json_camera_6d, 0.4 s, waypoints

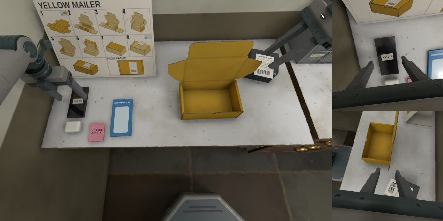R 353 -176 542, -45 40 80, -4 -90 43, 47. L -383 -56 654, 1 38 92, 100 -5 1, 89. Base. Camera 636, -1 -38 -92
{"right": {"position": [0.353, -0.176, 0.542], "rotation": [-0.890, -0.168, -0.424, -0.036, -0.901, 0.431], "gripper": 0.047}, "left": {"position": [-0.383, -0.056, 0.654], "rotation": [-0.047, -0.922, 0.384, 0.999, -0.048, 0.008], "gripper": 0.089}, "base": [0.000, 0.000, 0.000]}

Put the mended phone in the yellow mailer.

{"right": {"position": [0.353, -0.176, 0.542], "rotation": [-0.890, -0.168, -0.424, -0.036, -0.902, 0.431], "gripper": 0.047}, "left": {"position": [-0.382, -0.040, 0.698], "rotation": [-0.047, -0.922, 0.384, 0.999, -0.047, 0.008], "gripper": 0.089}, "base": [0.000, 0.000, 0.000]}
